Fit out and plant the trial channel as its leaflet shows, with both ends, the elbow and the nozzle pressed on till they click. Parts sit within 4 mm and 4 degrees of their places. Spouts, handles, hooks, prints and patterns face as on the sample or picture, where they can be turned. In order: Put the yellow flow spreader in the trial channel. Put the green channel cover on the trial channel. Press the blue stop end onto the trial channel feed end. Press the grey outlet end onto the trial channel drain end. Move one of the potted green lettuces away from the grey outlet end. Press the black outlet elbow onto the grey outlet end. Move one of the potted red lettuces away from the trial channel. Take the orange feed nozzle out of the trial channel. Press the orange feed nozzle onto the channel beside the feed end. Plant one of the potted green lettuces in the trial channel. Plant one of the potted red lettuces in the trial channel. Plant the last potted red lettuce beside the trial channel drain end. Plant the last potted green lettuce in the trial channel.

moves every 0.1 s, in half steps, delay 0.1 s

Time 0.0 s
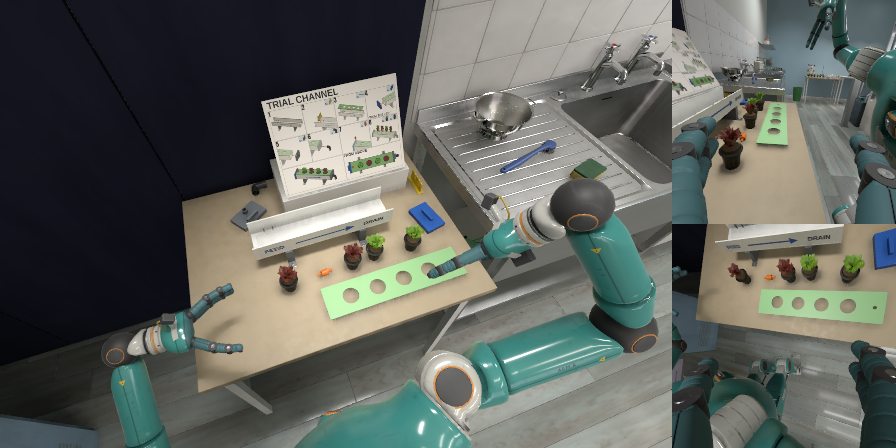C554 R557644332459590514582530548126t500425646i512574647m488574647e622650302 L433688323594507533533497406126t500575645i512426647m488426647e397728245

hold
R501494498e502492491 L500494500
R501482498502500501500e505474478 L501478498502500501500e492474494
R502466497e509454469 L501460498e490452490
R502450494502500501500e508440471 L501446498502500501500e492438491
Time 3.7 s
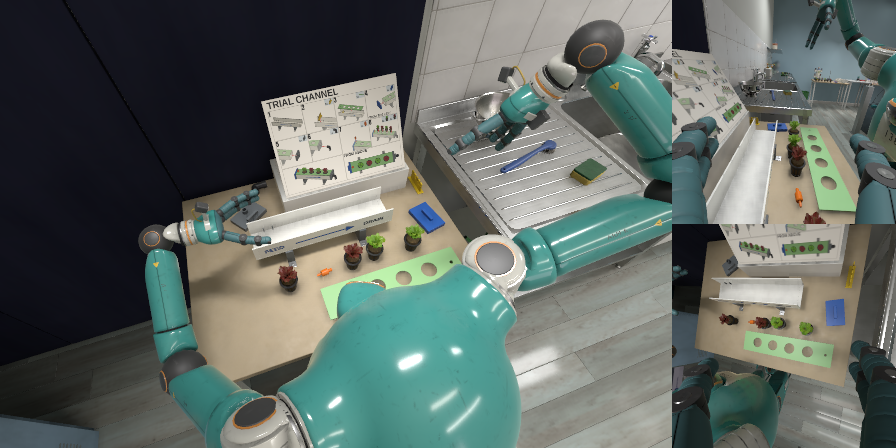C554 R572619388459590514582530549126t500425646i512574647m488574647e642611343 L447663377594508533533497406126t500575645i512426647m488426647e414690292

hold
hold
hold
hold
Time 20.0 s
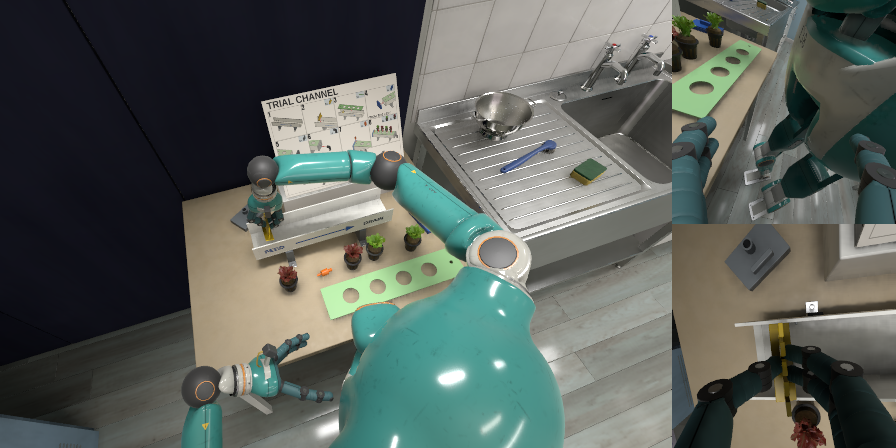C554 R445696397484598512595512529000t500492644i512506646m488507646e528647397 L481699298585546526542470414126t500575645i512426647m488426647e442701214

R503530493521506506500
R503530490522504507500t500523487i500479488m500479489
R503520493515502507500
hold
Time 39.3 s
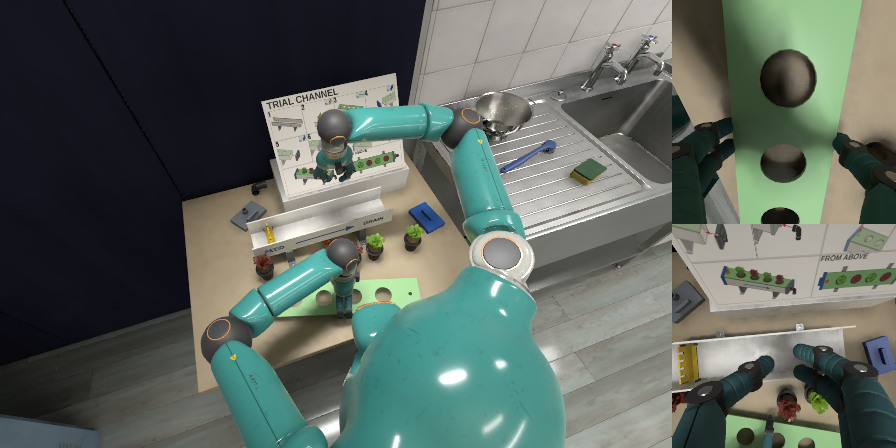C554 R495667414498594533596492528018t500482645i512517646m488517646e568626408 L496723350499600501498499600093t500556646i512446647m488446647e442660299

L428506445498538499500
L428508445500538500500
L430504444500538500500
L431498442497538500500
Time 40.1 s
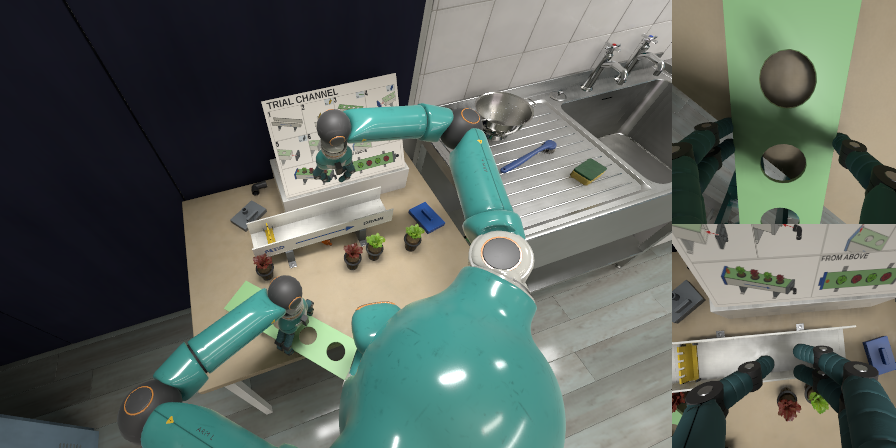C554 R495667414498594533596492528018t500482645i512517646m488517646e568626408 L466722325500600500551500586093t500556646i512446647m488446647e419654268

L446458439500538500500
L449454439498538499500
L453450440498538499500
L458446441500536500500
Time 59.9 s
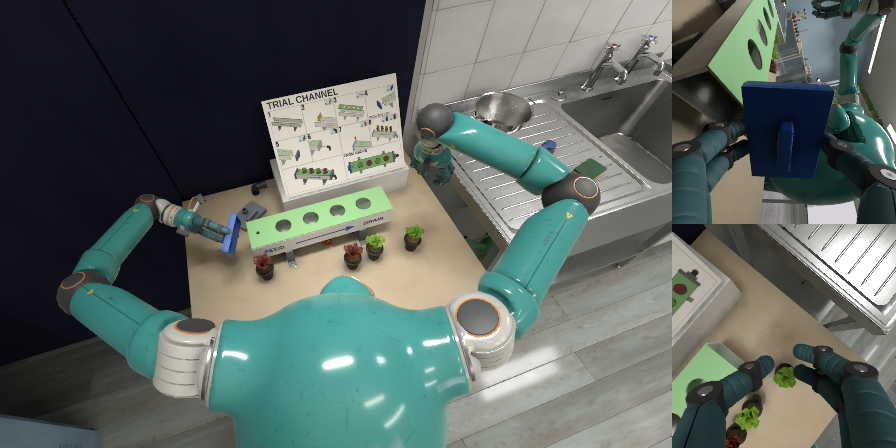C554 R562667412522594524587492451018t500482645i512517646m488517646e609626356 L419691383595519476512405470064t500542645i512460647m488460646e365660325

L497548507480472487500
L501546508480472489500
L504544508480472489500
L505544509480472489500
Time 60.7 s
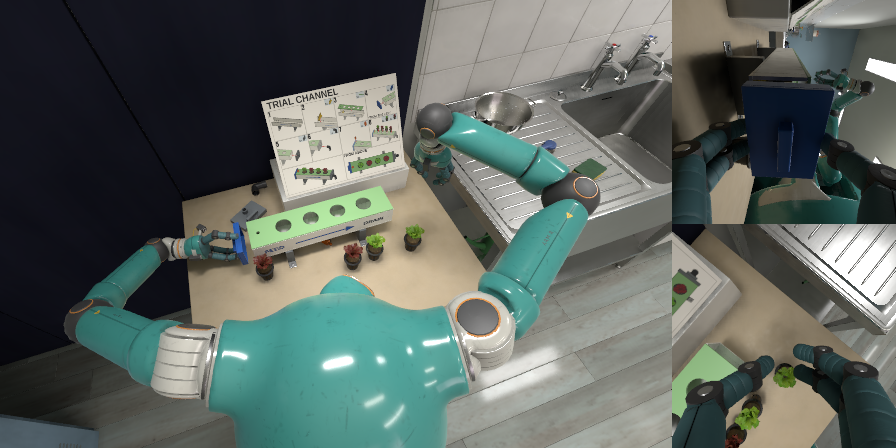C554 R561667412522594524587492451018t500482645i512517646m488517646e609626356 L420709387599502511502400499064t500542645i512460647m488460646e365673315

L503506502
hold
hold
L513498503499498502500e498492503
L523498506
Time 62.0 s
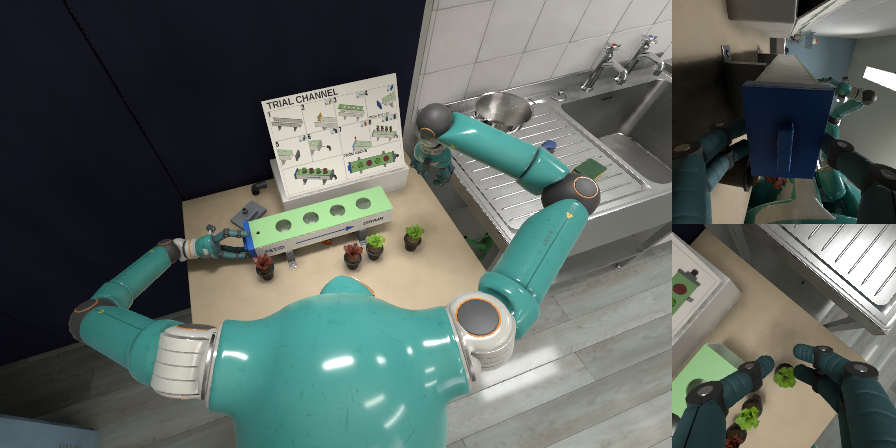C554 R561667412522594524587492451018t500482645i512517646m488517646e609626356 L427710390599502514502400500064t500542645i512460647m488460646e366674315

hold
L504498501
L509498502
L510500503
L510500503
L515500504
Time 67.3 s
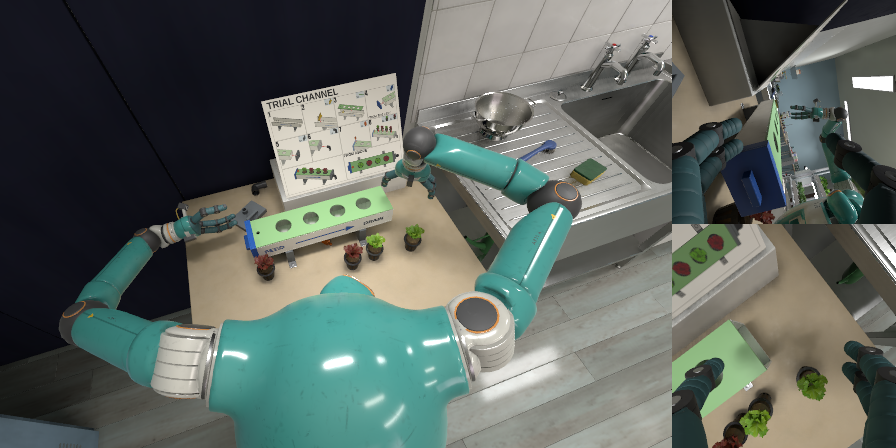C554 R548683416509595530596499474119t500431645i512567647m488567647e606635360 L412695404593495536506404472082t500551646i512451647m488451647e364671313

hold
B500500503
B500500511
B500500522
B500500533
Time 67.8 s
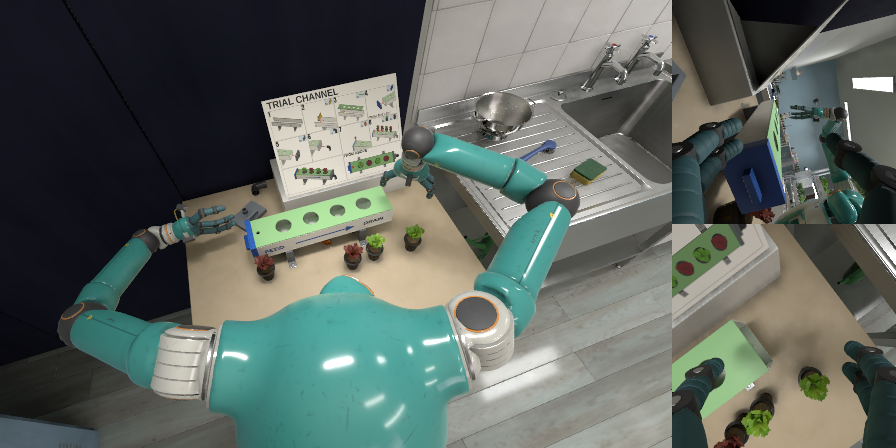C554 R547683417509595530597499475119t500431645i512567647m488567647e605635361 L411695403593495537506404472082t500551646i512451647m488451647e363671312

B500500544
B500499553
B500499561
B500499568
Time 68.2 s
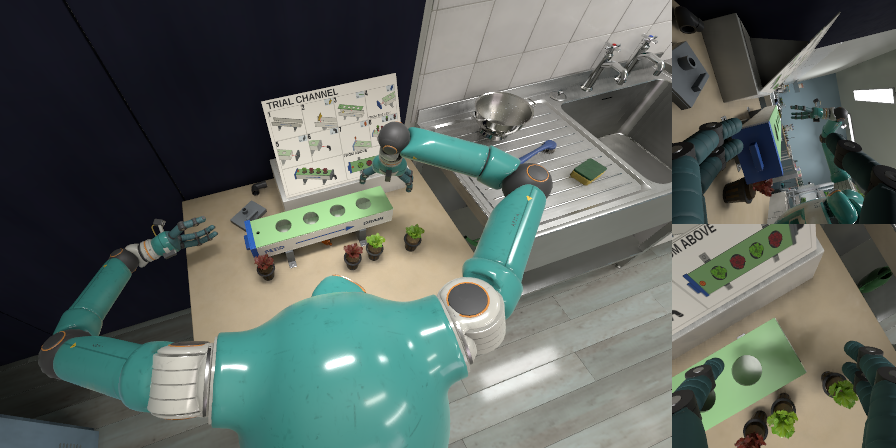C554 R530683422505595531599499487119t500431645i512567647m488567647e595635374 L397695391587495548509404473082t500551646i512451647m488451647e361671295

B499500572
B499500576
B500499579
B500499579
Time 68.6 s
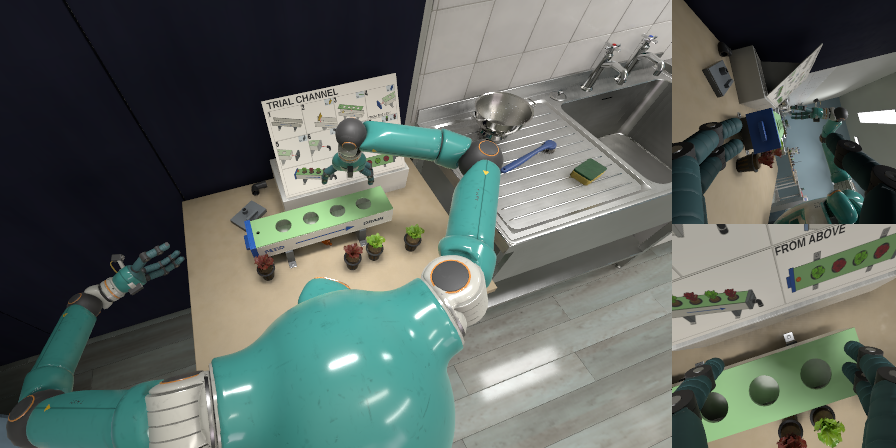C554 R501683426498595531600499509119t500431645i512567647m488567647e574635393 L377695368575495566515404475082t500551646i512451647m488451647e363671266

B500499577
B500499573
B500499569
B500499561
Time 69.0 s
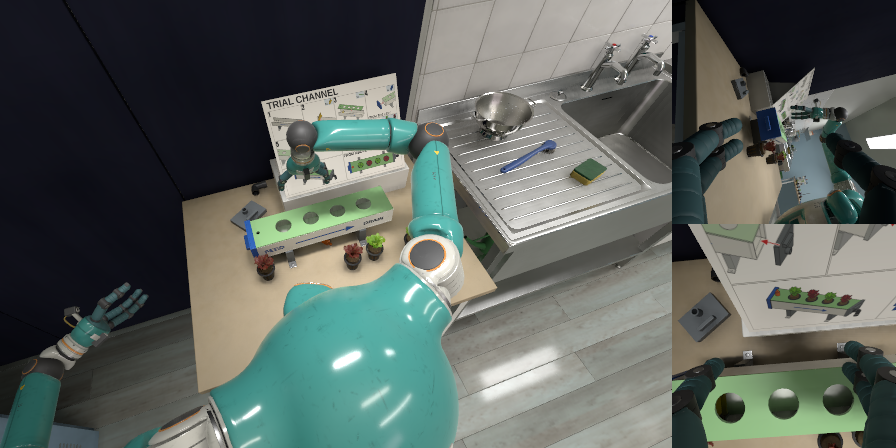C554 R468683423491595530595499532119t500431645i512567647m488567647e548635409 L362695338558495582520404480082t500551646i512451647m488451647e372671235

B500500554
B500500544
B500500534
B500500523
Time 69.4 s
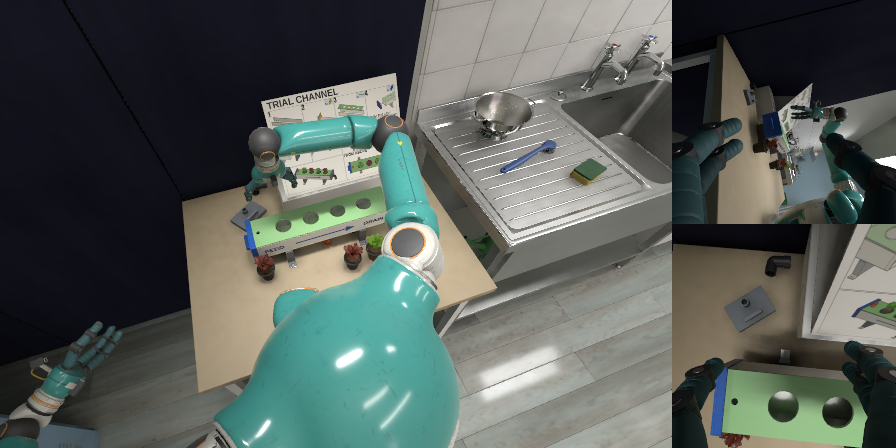C554 R446683417487595528588499547119t500431645i512567647m488567647e527635415 L355695315543495590524404483082t500551646i512451647m488451647e382671215

B500500511
hold
hold
R484524500497492500500 L512474502508494506500 B500500500
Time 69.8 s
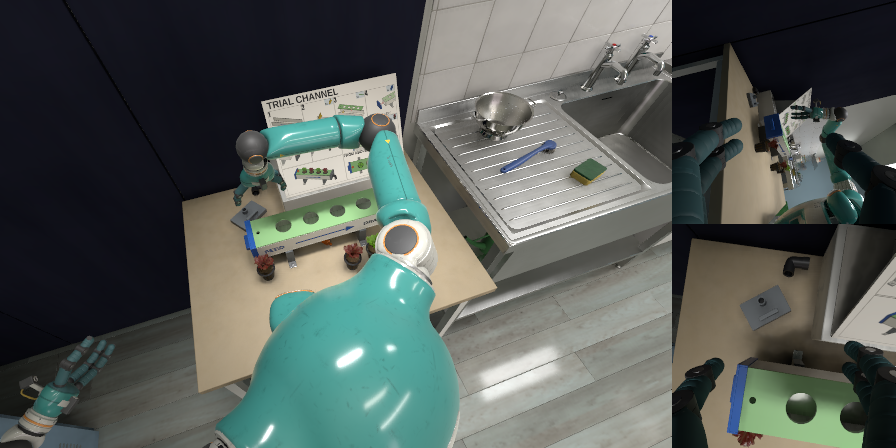C554 R441682414485595527586499551119t500431645i512567647m488567647e521635417 L354695308539495592524404484082t500551646i512451647m488451647e385671210

R468548502496484499500 L526446500516490512500
R457568512493478497500 L542426495519488518500
R451572523493474497500 L555418492522486520500
R451578535493472497500 L564416490519490521500e531460438
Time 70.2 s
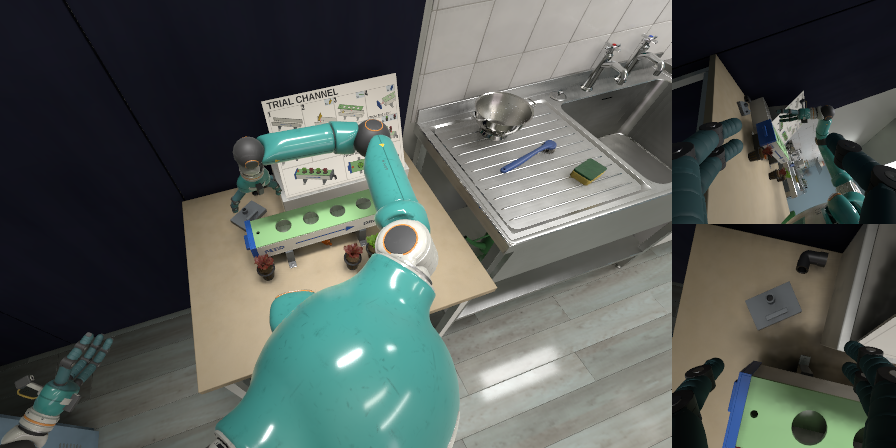C554 R435691415484596522581500559119t500431645i512567647m488567647e517640416 L359685308535489593533408477082t500551646i512451647m488451647e389668202

R453578542495472496500 L569418484513494518500e528444443
R458576543498472496500 L570420474506498518500e529428444
R463574540500472497500 L567434461498502516500e536422445
R473556530501478498500 L551466443489506514500e539424452
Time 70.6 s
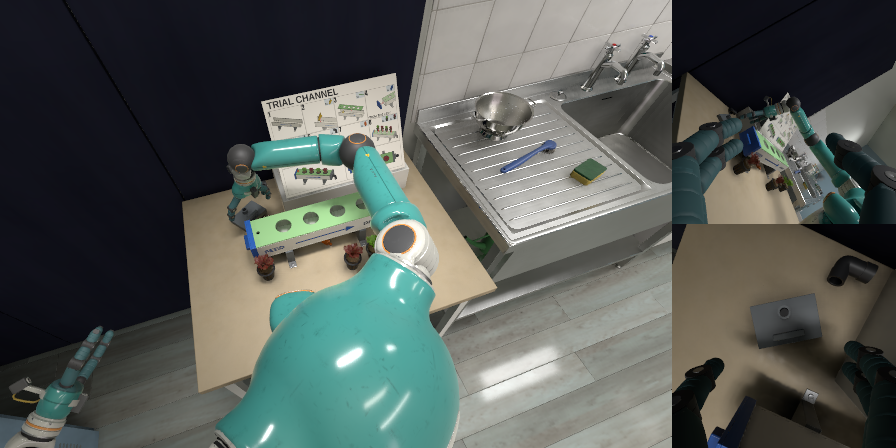C554 R425709423485598515566499575119t500431645i512567647m488567647e508649414 L374667305531485594548417471082t500551646i512451647m488451647e395656189

R482544519503486500500e488514493 L533500429480510512500e541436458
R491530508503492500500e489514494 L511524432474512507500e527444476
L495536439468512505500
L486540448463512504500
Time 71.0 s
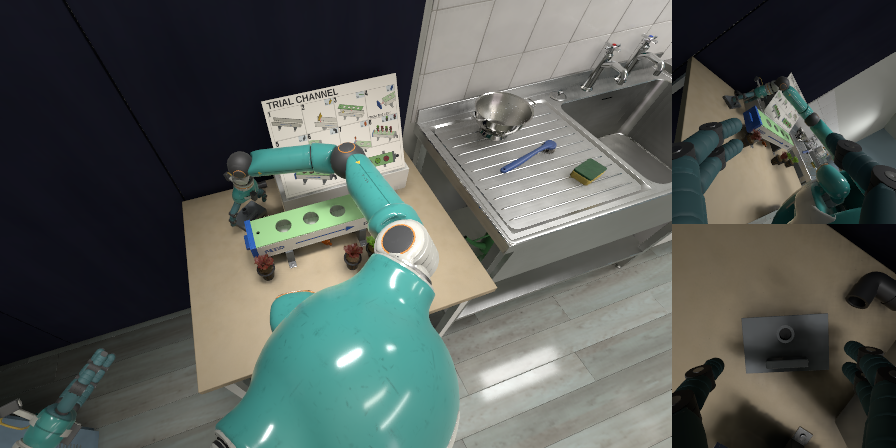C554 R421718428484598513556498583119t500431645i512567647m488567647e504653412 L382665292537501593554418480082t500551646i512451647m488451647e403641181

L487538456465512503500
L489532463465510503500
L489528468466508501500
L491524473472508500500
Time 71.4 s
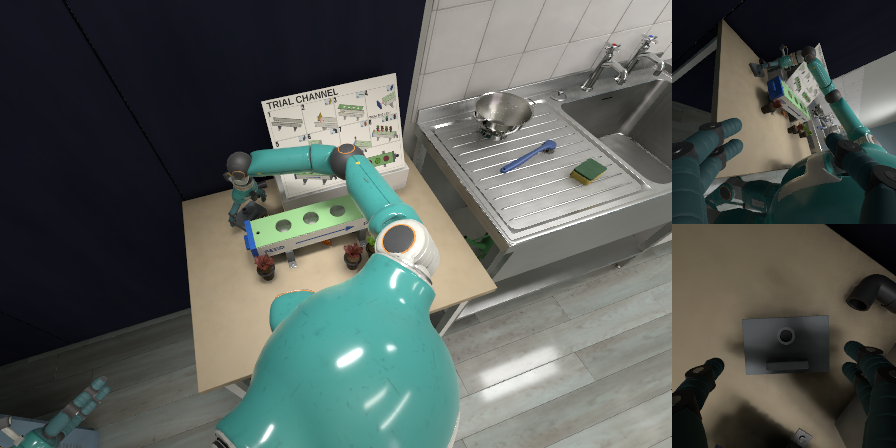C554 R421719428484598514556498583119t500431645i512567647m488567647e504653412 L379674282544526586555416497082t500551646i512451647m488451647e403631182

L492522475479506501500
L495516483487502500500
L499506492
hold
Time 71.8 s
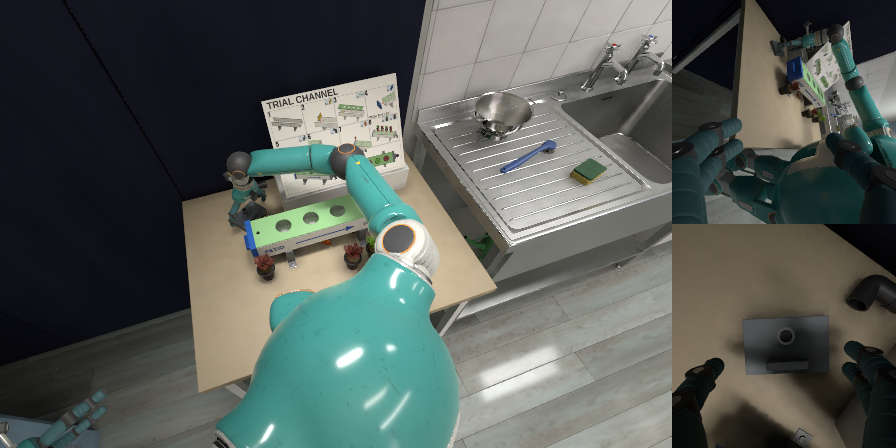C554 R420718428484598514556498583119t500431645i512567647m488567647e504653412 L378678277547540579555417509082t500551646i512451647m488451647e402628184

L500500500
hold
hold
hold
hold
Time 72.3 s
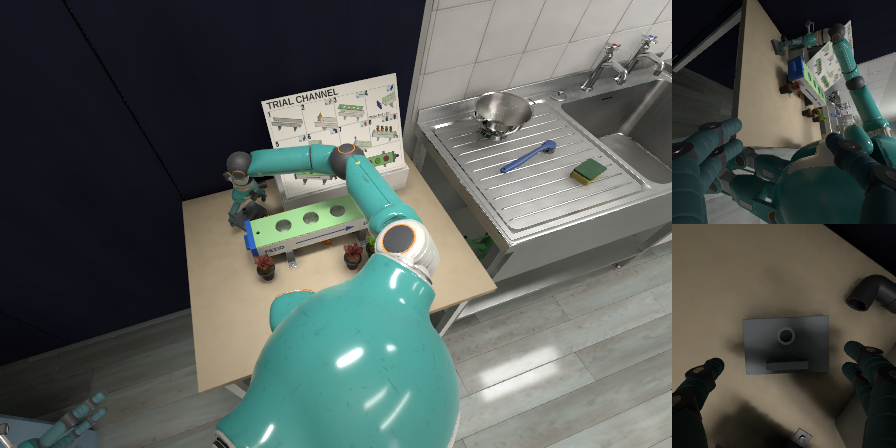C554 R421718428484598514556498583119t500431645i512567647m488567647e504653412 L378679276547540579555417509082t500551646i512451647m488451647e403628184

L500500503
hold
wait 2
R496522505
R493544509500502500500
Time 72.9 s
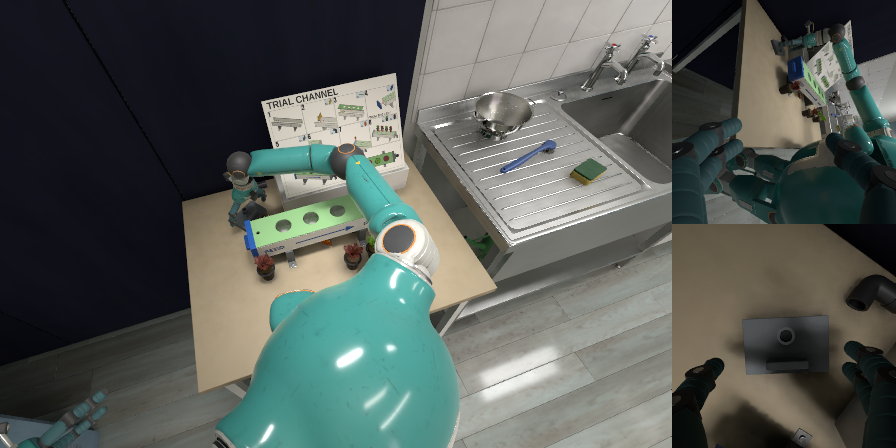C554 R421718428484598514556498583119t500431645i512567647m488567647e504653412 L378679277547540579555417509082t500551646i512451647m488451647e402628184

R492550507 L500500500
R493538505
R496520502
hold
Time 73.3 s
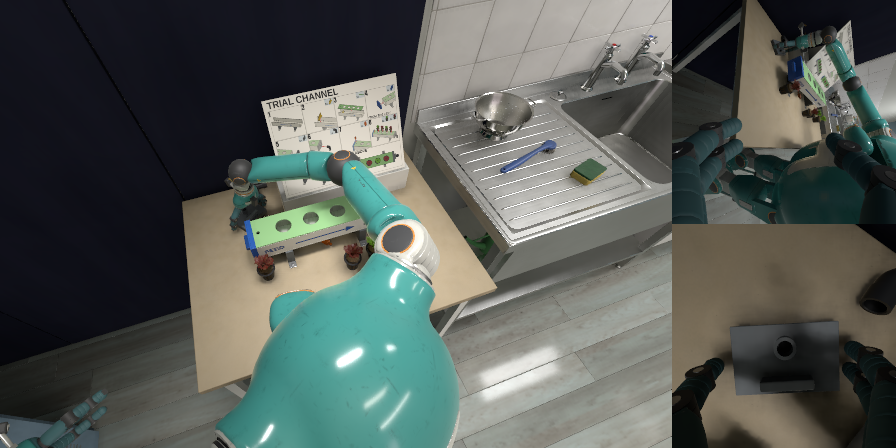C554 R419727430484598514557498582119t500431645i512567647m488567647e501658410 L378678277547540579555417509082t500551646i512451647m488451647e402628184

R500500500
hold
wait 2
Rt500510501i500492500m500493500
Rt500513501i500489500m500489500
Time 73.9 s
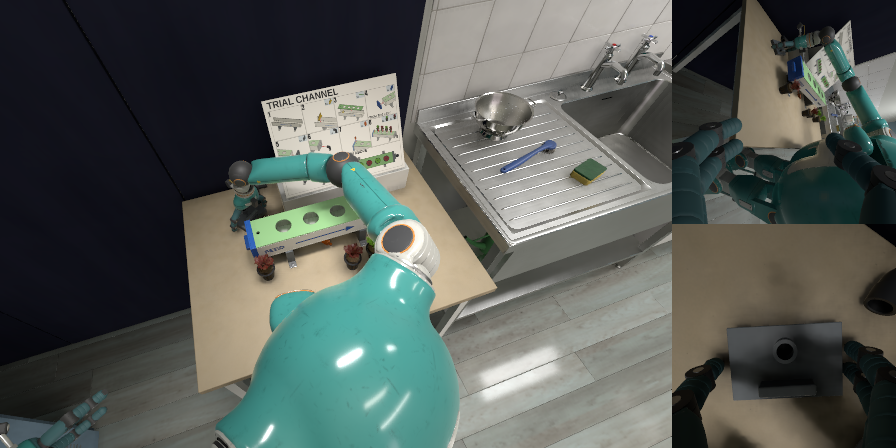C554 R419728430484598514557498582118t500431645i512567647m488567647e501658410 L378678277547540579555417509082t500551646i512451647m488451647e402628184

Rt500511500i500489500m500489500
Rt500502500i500500499m500489500
Rt500513503i500488502m500489502
Rt500533501i500474501m500476502
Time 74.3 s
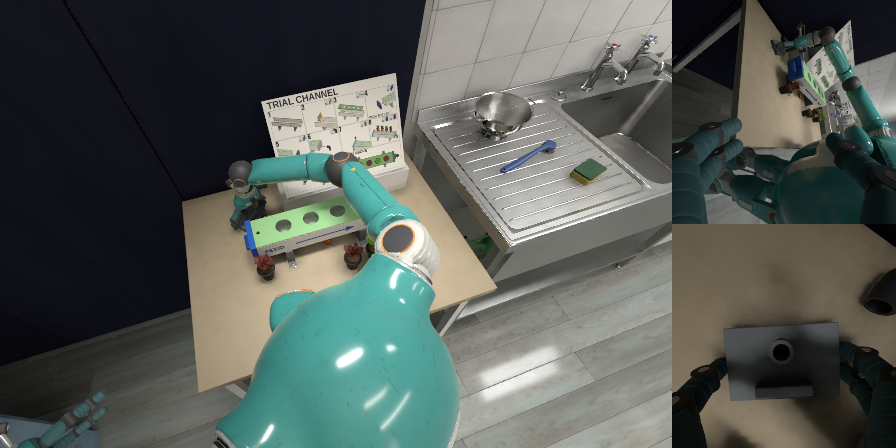C554 R419728430484598514557497582104t500438645i512559646m488558646e501658410 L378678277547540579555417509082t500551646i512451647m488451647e402628184

Rt500550495i500462498m500464499
Ri500463498
R500490500t500551491i500459496m500460496
R500470500
R502450497494504501500
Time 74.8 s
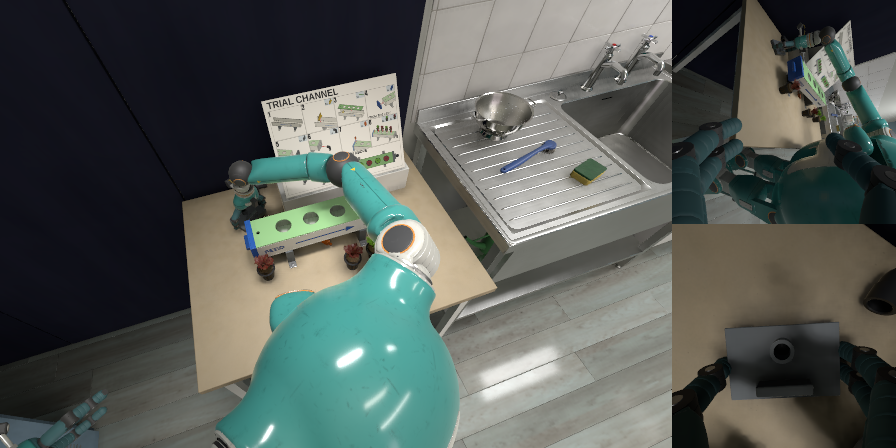C554 R419728430484598514557497582100t500441646i512558647m488558647e501658410 L378679277547540579555417509082t500551646i512451647m488451647e402628184

R507442491486514502500
R510442487478520503500
R511442486473524502500
R512442484473524502500
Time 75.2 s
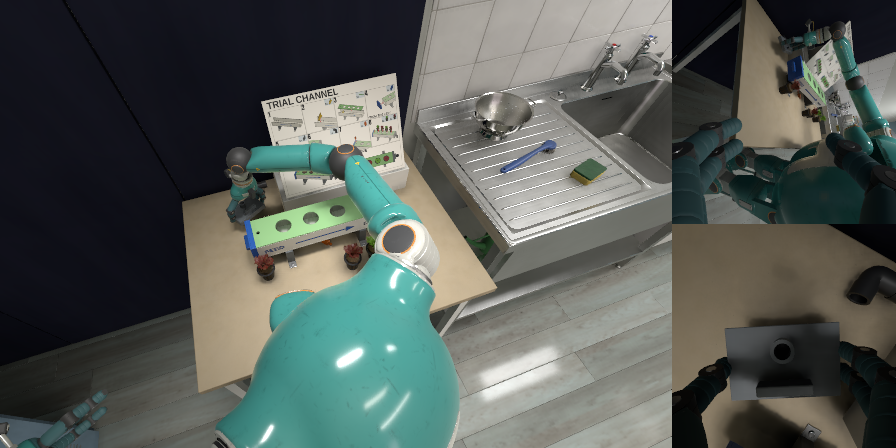C554 R420716428484598506564506577100t500441646i512558647m488558647e503653412 L378678277547540579555417509082t500551646i512451647m488451647e402628184

R514442483473524502500
R515442481473524502500
R517440482472524503500
R516442480472524503500
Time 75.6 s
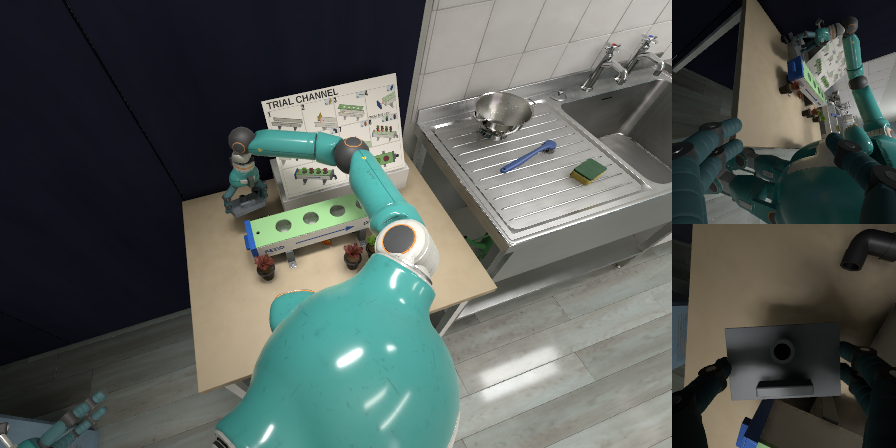C554 R423703424482598489577521561100t500441646i512558647m488558647e507649413 L378678277547540579555417509082t500551646i512451647m488451647e402628184

R517442478472524503500
R519442479473524502500
R519442479473524502500
R520442478473522504500
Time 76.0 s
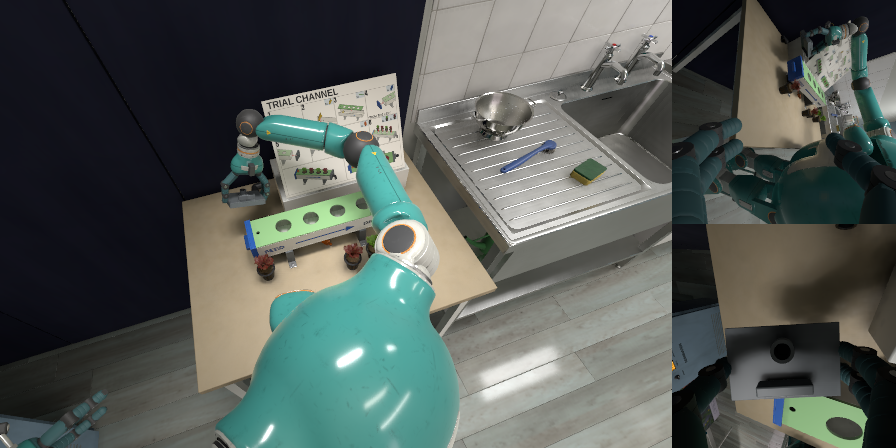C554 R427691419475593474585534540100t500441646i512558647m488558647e513646415 L378678277547540579555417509082t500551646i512451647m488451647e402628184

R525442479472522503500
R529442477472522503500
R533444475472522503500
R537448476470522502500
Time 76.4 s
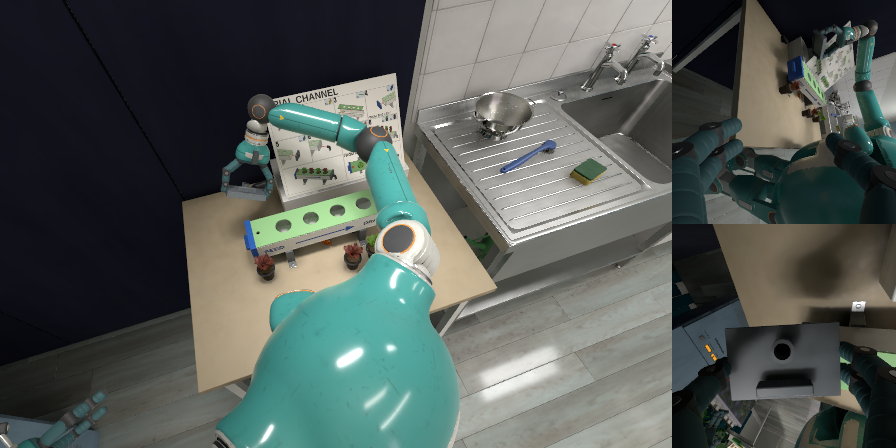C554 R432678413467586461589542517100t500441646i512558647m488558647e521644417 L378678277547540579555417509082t500551646i512451647m488451647e402628184

R543454475470522502500
R551458474470522502500
R557468477470520502500
R561488482469518501500
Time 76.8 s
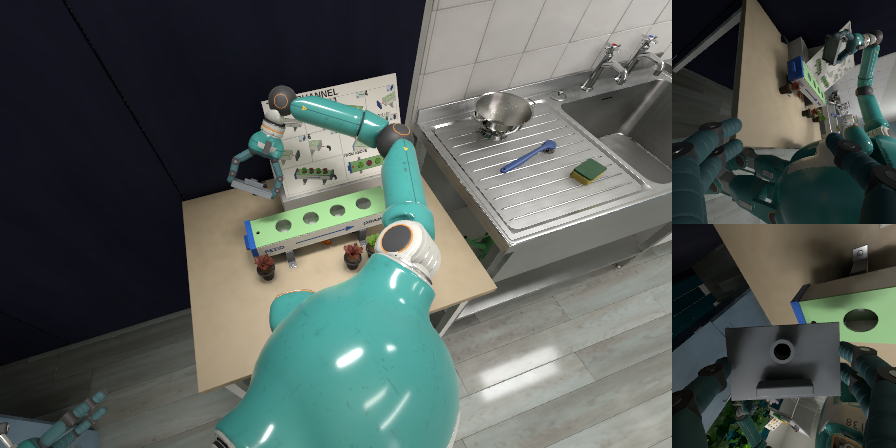C554 R441667407457575450589545492100t500441646i512558647m488558647e535642417 L378678277547540579555417509082t500551646i512451647m488451647e402628184

R556516491470518499500
R544534499473516499500
R525538504477512500500
R511530506486506499500
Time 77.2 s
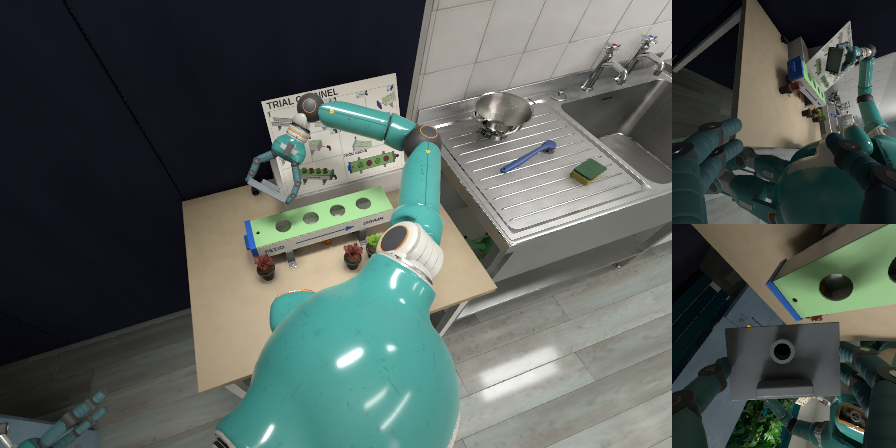C554 R452669404450563441586541470100t500441646i512558647m488558647e552643415 L378678277547540579555417509082t500551646i512451647m488451647e402628184

hold
R500504500
R500500500500500500500
hold
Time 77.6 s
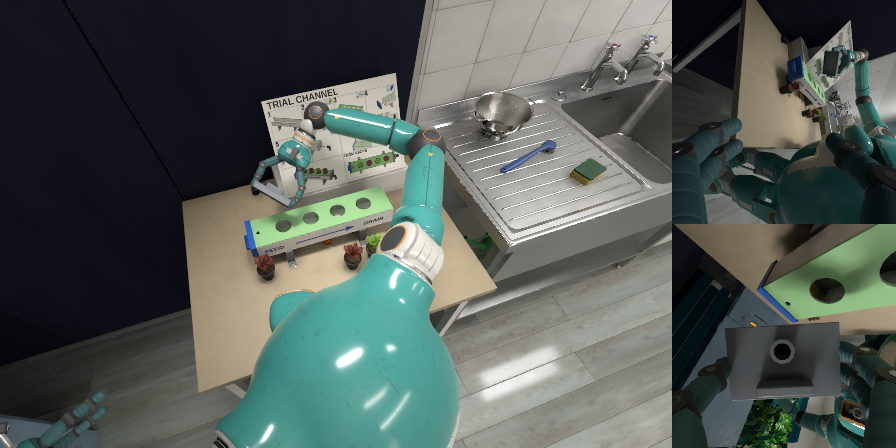C554 R454673405448560439586538465100t500441646i512558647m488558647e553645414 L378678277547540579555417509082t500551646i512451647m488451647e402628184

B500499497
R500500500 B499496487
B497492473
B495487458
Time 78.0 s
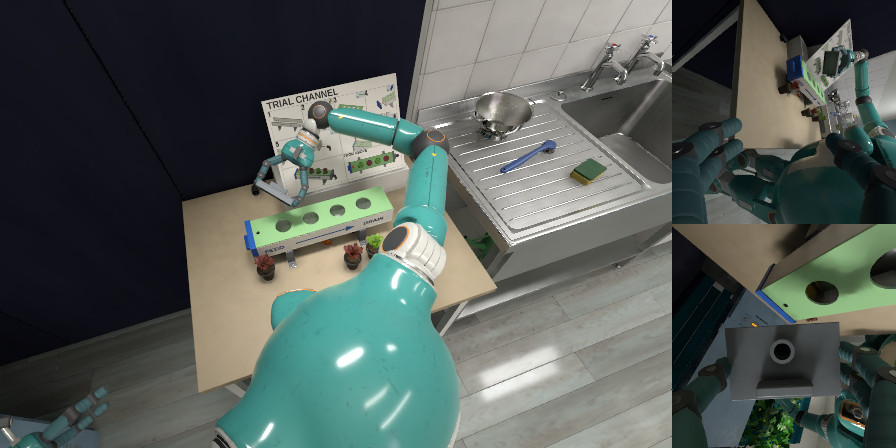C554 R457673407447560440585538463100t500441646i512558647m488558647e556645414 L378679280549540577555417508082t500551646i512451647m488451647e401628186

B494483446
B493481437
B492480431
B492479427
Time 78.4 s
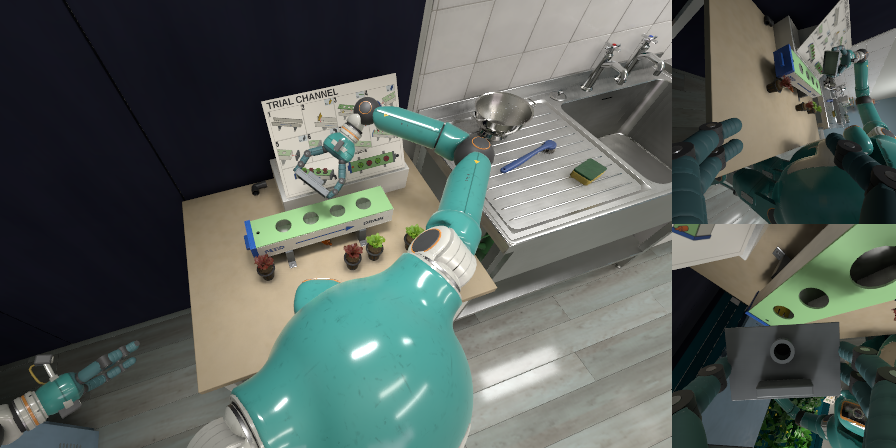C554 R485673415437559450577538449100t500441646i512558647m488558647e581645406 L386678304561540568556417499082t500551646i512451647m488451647e393628205

B492478427
L500500500499500502500 B492479430
B493481436
B494484445
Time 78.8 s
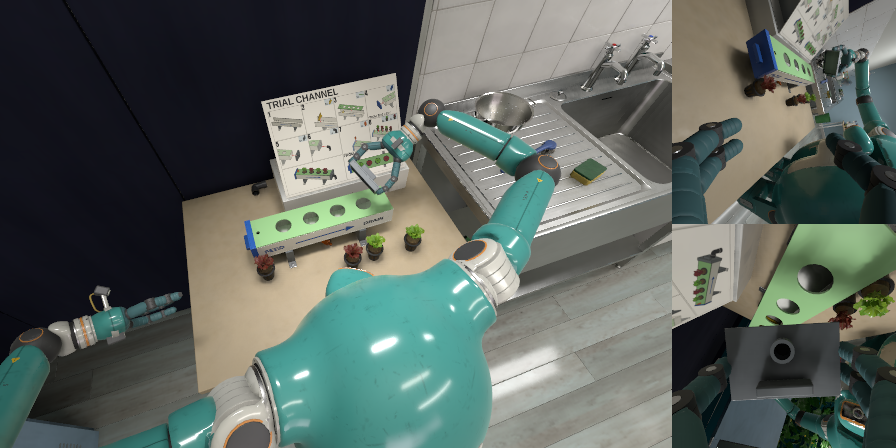C554 R522673419428559464564538434100t500441646i512558647m488558647e614645390 L402678332575541553554417487082t500551646i512451647m488451647e387628234

B495487457
B497491471
B499496485
hold
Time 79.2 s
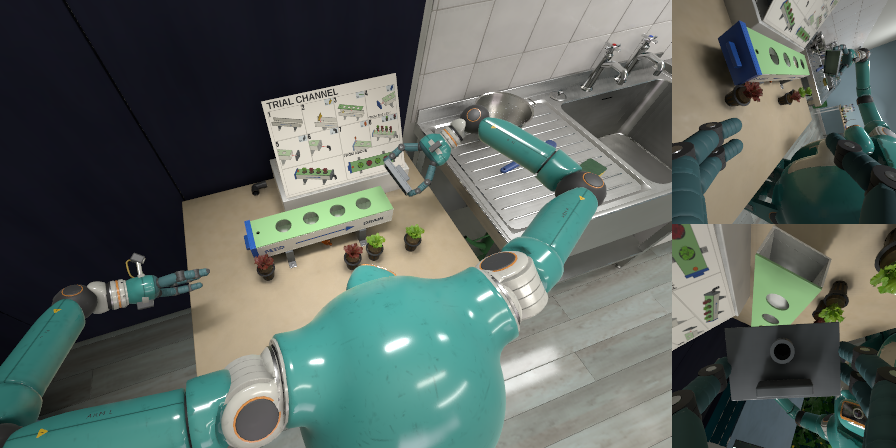C554 R543673418424559473556538427100t500441646i512558647m488558647e632645376 L412678345580541544553417481082t500551646i512451647m488451647e387628252

hold
hold
hold
hold
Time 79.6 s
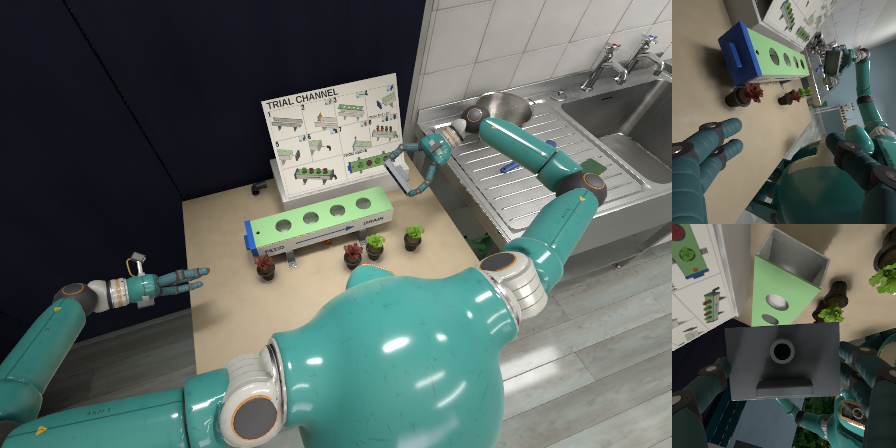C554 R542673418424560473556538427100t500441646i512558647m488558647e633645375 L412679345580541544553417481082t500551646i512451647m488451647e386628253

hold
hold
R503520502492504504500
R509542507484510508500
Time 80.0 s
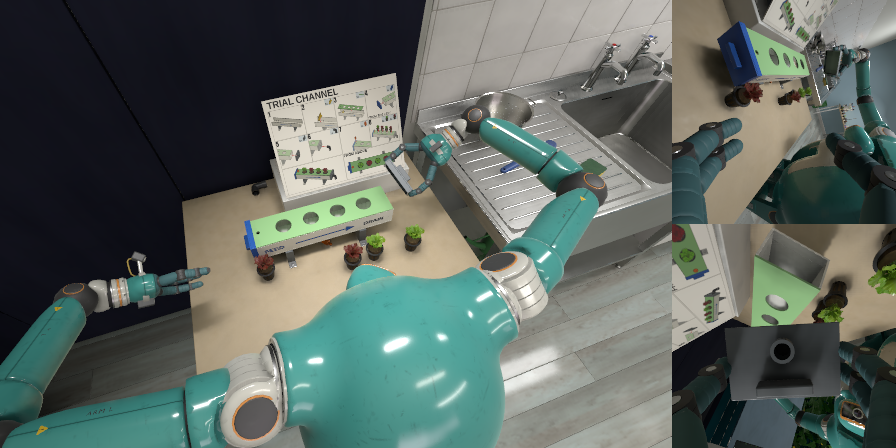C554 R542673418424559473556538426100t500441646i512558647m488558647e633645375 L412679345580541544553417481082t500551646i512451647m488451647e386628253

R510558513478512511500
R508562516474514513500
R506568518472514513500
R505570519470512512500
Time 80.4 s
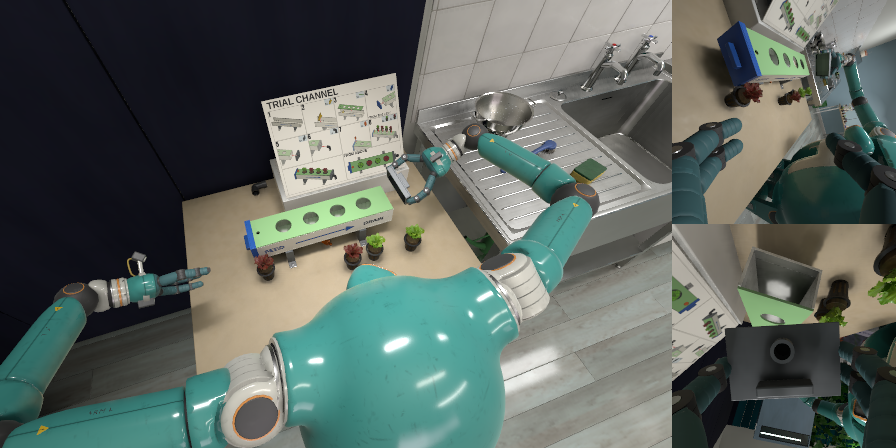C554 R544686421417547471545528415100t500441646i512558647m488558647e633653374 L412679345580541544553417481082t500551646i512451647m488451647e386628253

R505568519470510512500
R503566518470510512500
R499564517472508513500
R498562516473506512500
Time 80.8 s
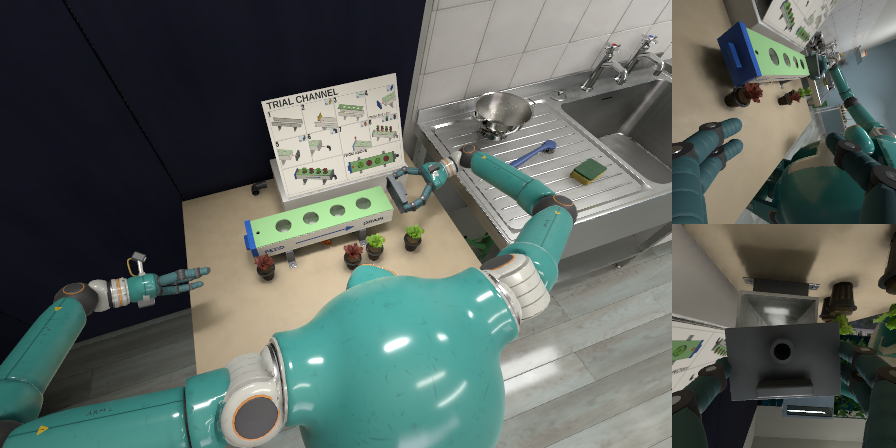C554 R545700424411532468537512408100t500441646i512558647m488558647e628666376 L412678345580541544553417481082t500551646i512451647m488451647e386628253

R491550511478504508500
R488538506486504504500
R490520503493502502500
R497508500
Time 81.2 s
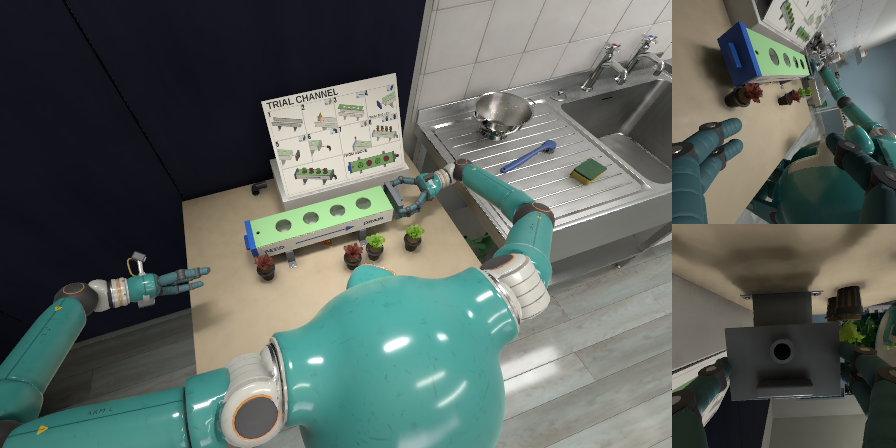C554 R543710426408522467534501406100t500441646i512558647m488558647e621675378 L412679345580541544553417481082t500551646i512451647m488451647e386628253

hold
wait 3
R502500501t500549492
hold
hold
